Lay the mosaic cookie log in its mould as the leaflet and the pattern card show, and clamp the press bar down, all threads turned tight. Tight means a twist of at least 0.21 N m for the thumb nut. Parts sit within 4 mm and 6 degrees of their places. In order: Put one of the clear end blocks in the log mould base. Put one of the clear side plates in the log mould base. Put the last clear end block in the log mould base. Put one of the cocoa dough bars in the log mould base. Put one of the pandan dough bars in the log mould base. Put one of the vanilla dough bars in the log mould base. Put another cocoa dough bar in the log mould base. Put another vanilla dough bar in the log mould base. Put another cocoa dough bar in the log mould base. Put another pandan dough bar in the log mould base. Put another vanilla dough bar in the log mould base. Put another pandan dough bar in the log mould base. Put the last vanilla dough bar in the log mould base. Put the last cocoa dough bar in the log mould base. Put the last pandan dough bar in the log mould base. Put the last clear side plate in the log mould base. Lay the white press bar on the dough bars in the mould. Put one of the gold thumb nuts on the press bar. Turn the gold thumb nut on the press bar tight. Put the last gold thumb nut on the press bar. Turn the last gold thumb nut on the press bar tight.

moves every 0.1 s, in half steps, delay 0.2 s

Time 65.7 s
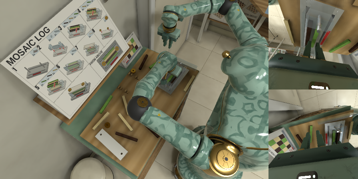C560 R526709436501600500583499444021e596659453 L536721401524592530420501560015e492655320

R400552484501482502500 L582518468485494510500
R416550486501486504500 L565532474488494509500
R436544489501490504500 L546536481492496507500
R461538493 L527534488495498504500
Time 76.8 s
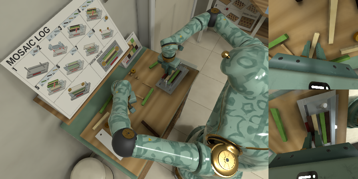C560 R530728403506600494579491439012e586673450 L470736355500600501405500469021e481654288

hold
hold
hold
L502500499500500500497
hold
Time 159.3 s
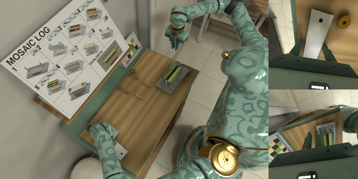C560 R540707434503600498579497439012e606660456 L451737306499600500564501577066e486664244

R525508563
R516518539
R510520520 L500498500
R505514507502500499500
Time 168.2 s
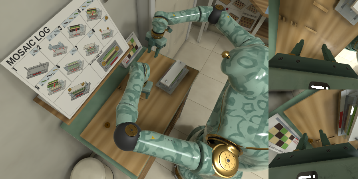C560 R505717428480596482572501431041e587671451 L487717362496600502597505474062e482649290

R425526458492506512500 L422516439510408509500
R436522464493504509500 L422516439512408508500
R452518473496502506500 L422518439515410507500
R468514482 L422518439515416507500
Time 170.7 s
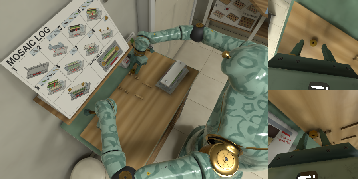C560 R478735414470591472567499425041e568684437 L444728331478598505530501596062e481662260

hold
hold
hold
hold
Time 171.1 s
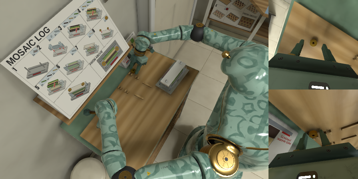C560 R478735414469591473566499425028e568684437 L444728331478598505530501596062e481662260

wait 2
R500492500500500500490
R500482500
R515464499501496502500
R540444500501492502500
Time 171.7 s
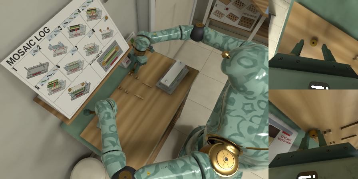C560 R478734414470591472566499425028e568684437 L444728331478598505530501596062e481662260

R573436501500488500500
R603442500499482498500e571480555
R619450499500476496500e586488554
R625456498500472496500e588482548
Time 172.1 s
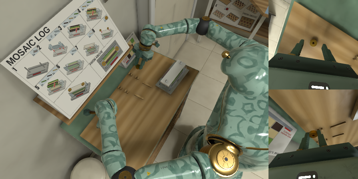C560 R489723414470591472571501429028e574680443 L444728331479598505530501596062e481662260

R625458498499472498500
R627460498499472498500
R627464498499472496500
R623470499499474496500
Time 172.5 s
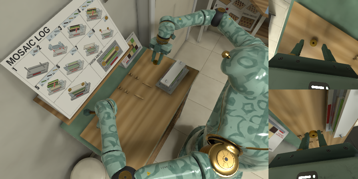C560 R515714414476592468583501444028e593676454 L444728331479598505530501596062e481662260

R609480500497480499500
R594492500497484499500
R572506499499488498500
R544516499
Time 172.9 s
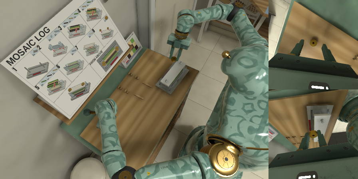C560 R539709414482592464591501458028e614673458 L445728331478598505530501596062e481662260

R521518499
hold
hold
R502498499
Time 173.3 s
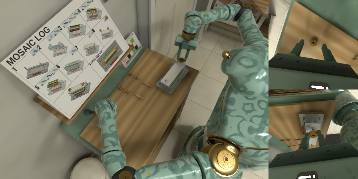C560 R547712414485592463592500461028e623674458 L445728331478598505530501596062e481662260

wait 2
R499500498497502499500
R499504498
R501510497
R502514499
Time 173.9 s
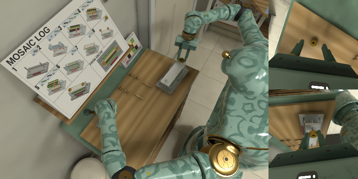C560 R547712414485591463592499461028e623674458 L445728331478598505530501596062e481662260

R502514499
R500510500
R502508499
R502504499
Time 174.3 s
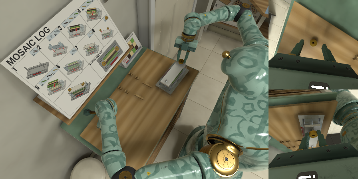C560 R547715414485591462592499461028e623675458 L445728331478598505530501596062e481662260

hold
hold
R502502499500500500512
hold
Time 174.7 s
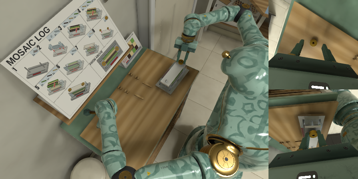C560 R547716414485591462592499460027e624676458 L445728331478598505530501596062e481662260

hold
hold
R500498500508500497500
R500496500521500492500
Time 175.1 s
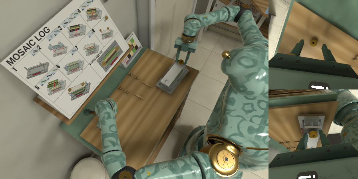C560 R547717414485591462592499460039e624676458 L445728331478598505530501596062e481662260

R499498498531500486500
R499498498535500485500
R499500498535500485500
R502502499535498485500
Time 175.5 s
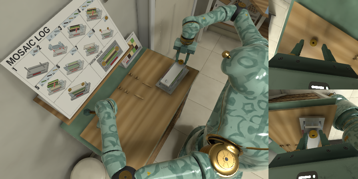C560 R547716414491597477592499460039e618674458 L445728331478597505530501596062e481662260

R502502499528476490500
R500500500516434496500
R500498500504404500500
R502498499498394501500
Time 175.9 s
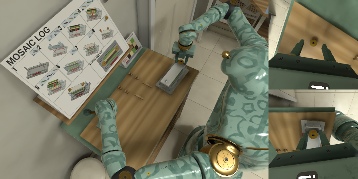C560 R547717414501600499596499472039e606668457 L444728331478598505530501596062e481662260

R501498497498394501500
R500500500498394501500
R502500499500394500500
R502498499500394500500
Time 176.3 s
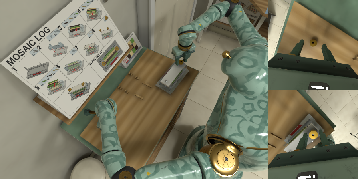C560 R547717414501600500588499547039e605664457 L445728331478598505530501596062e481662260

R501498497498416501500
R500498500498458501500
R500498500
hold
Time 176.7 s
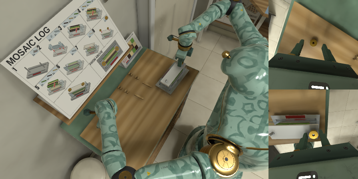C560 R547717414501600499541500591039e606661456 L445728331478598505530501596062e481662260

hold
R502500499
hold
R502500499
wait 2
R500500500503500501500
R501500502
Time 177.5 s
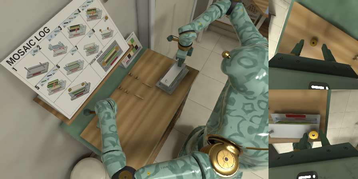C560 R547717414501600499539500592039e606661456 L445728331478598505530501596062e481662260

hold
hold
hold
R500500500500500500480
hold
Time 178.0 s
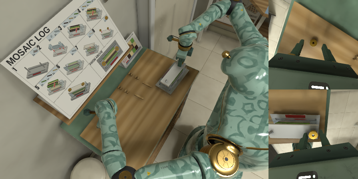C560 R547717414500600500540500592039e606661456 L445728331478598505530501596062e481662260

hold
hold
R502500499501526502500
R502500499501574502500
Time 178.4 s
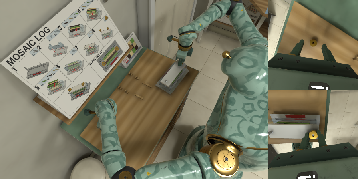C560 R547717414500600500539500592027e606661456 L445728331478598505530501596062e481662260

R502500499500608500500
R502500499500620500500
R500500500500620500500
R500500500500620500500
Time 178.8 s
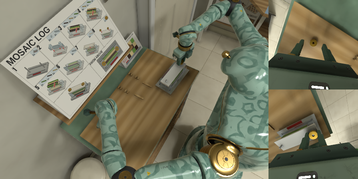C560 R547717414500600500583500556027e606663456 L444728331478598505530501596062e481662260

R500500500501620502500
R500500500501620502500
R500500500500620500500
R500500500501620502500
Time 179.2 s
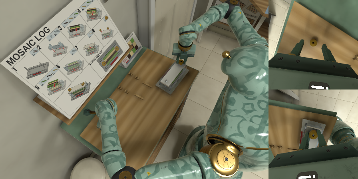C560 R547717414500600500596500471027e605667457 L445728331478598505530501596062e481662260

R500500500501620502500
R500500500500620500500
R500500500501620502500
R500500500503620501500
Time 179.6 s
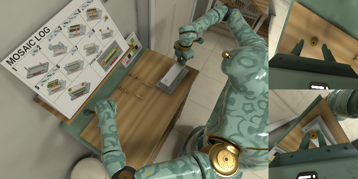C560 R547717414500600500539500408027e605671457 L445728331478598505530501596062e481662260

R500500500500622500500
R500500500501622502500
R501500502503620501500
R501500502500618500500
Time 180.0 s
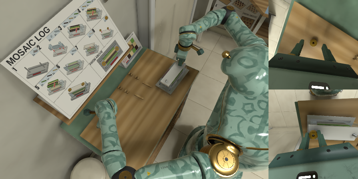C560 R547717414500600500452500412027e604676457 L445728331478598505530501596062e481662260

R501500502500620500500
R501500502502622499500e495516498
R501500502501620502500e499508498
R501500502501620502500e499502498
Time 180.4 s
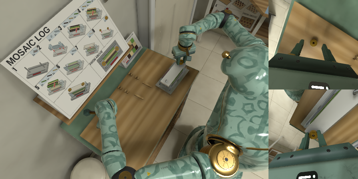C560 R547717414500600500402500481027e603682456 L444728330478598505530501596062e481662260

R501500502500620500500e499500498
R501500502500620500500e500500500
R501500502502620499500
R501500502502620499500
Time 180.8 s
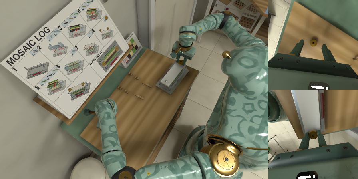C560 R547717414500600500423500564027e603683456 L445727330478598505530501596062e481662260

R501500502501594502500
R501500502501548502500
hold
hold
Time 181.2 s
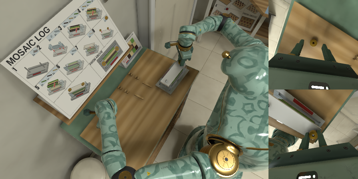C560 R547717414500600500487500599027e602686455 L445728330478598505530501596062e481662260

R501500502500498500512
hold
hold
hold
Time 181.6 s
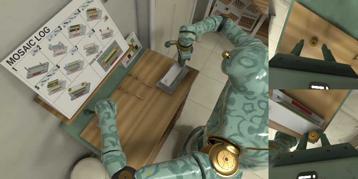C560 R547718414500600500489500599039e602687455 L445728331478598505530501596062e481662260

R502498499502492499500
R502498499500452500500
R501500497500410500500
R501500497500390500500
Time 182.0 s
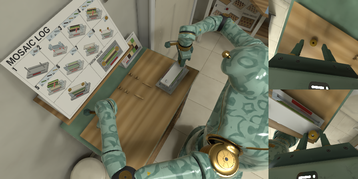C560 R547717414500600500482500598039e602686455 L445728331478598505530501596062e481662260

R502498499500386500500
R500498500500386500500
R500498500500386500500
R502498499500386500500
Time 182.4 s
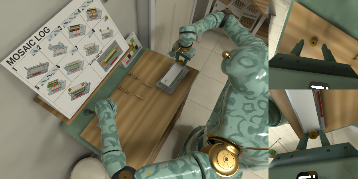C560 R547718414500600500417500556039e603681456 L444728331478598505530501596062e481662260

R502498499500386500500
R502498499500386500500
R500498500500384500500
R500500500500384500500
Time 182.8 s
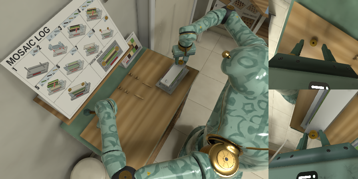C560 R547718414500600501403500475039e604675457 L445728331478598505530501596062e481662260

R502500499500386500500
R502498499500386500500
R502498499500386500500
R500498500500386500500
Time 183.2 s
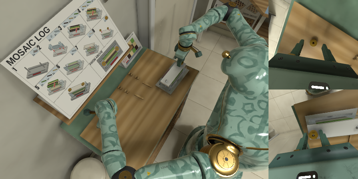C560 R547718414500600500455500411039e605671457 L445728331478598505530501596062e481662260

R500498500500386500500
R499498498500386500500
R502500499500386500500
R502500499500384500500
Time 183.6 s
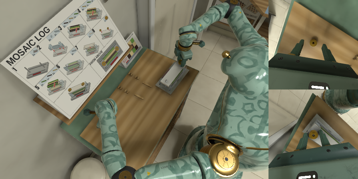C560 R547718414500600500536500407039e606666457 L445728331478598505530501596062e481662260

R502498499500386500500
R502498499500386500500
R500498500500386500500
R500498500500386500500
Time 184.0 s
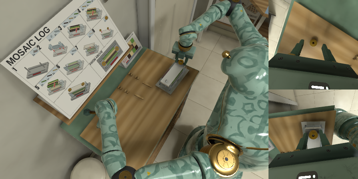C560 R547718414500600500597500476039e606662456 L445728331478598505530501596062e481662260

R500498500500384500500
R501500497502384499500
R502500499502394499500
R502498499500432500500
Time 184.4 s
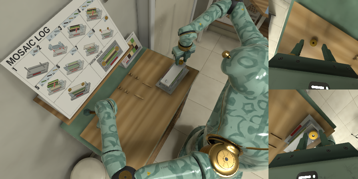C560 R547718414500600500588500548039e606660456 L445728331478598505530501596062e481662260

hold
hold
hold
R500500500500500500480
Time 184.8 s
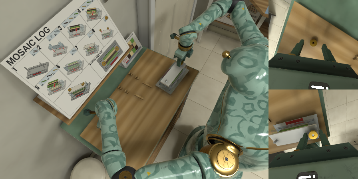C560 R547717414500600500562500579039e606658456 L445728331478598505530501596062e481662260

hold
hold
hold
R502500499500526500500
R502500499500570500500
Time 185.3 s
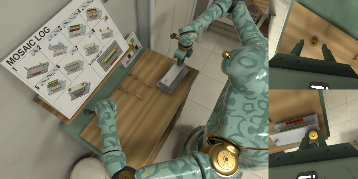C560 R547717414500600500562500579027e606658456 L445728331478598505530501596062e481662260

R502500499500600500500
R500500500500610500500
R500500500500612500500
R500500500500614500500
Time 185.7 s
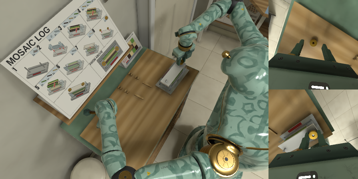C560 R547718414500600500593500536027e606660456 L444728331478598505530501596062e481662260

R500500500500614500500e501510502
R500500500500612500500
R500500500500612500500
R500500500500614500500
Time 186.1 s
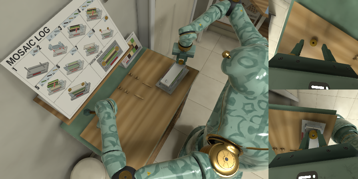C560 R547718414500600500593500464027e606663456 L445727331478598505530501596062e481662260

R500500500500614500500
R500500500501612502500
R500500500501612502500
R500500500500612500500
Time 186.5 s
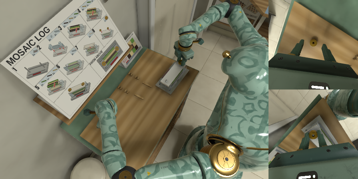C560 R547718414500600500527500404027e606667457 L445728331478598505530501596062e481662260

R500500500500612500500
R500500500501614502500
R500500500501614502500
R500500500500612500500
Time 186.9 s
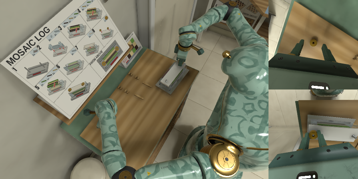C560 R547718414500600500456500410027e605670457 L445728331478598505530501596062e481662260

R501500502500612500500
R501500502500612500500
R501500502500612500500
R501500502500614500500
